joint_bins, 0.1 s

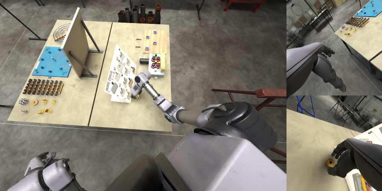R joints 11 0 88 37 -98 -84, 437 -171 36, -1 0 -100, 0 100 0, 38, tips 15 20 124, 23 73 125, 5 73 125, -11 40 66, -27 37 59. L joints -3 29 140 3 -109 49, 380 394 288, 0 0 -100, -78 -63 0, 96, tips 15 12 123, 26 -105 124, 5 -106 125, -16 -106 122, -40 -102 103. Torso joints 637. Base. Camera 199 -34 842, 24 -21 -95, -66 -75 0

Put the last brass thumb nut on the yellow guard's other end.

128 128 124 128 131 126 101 128 128 128 128 128 128 128 128 128 128 128 128 128 128 128 128 128 128 128 128 128 255 128 128 128 128 128 128 128 128 128 128 128 128 128 128 128 128 128 128 128
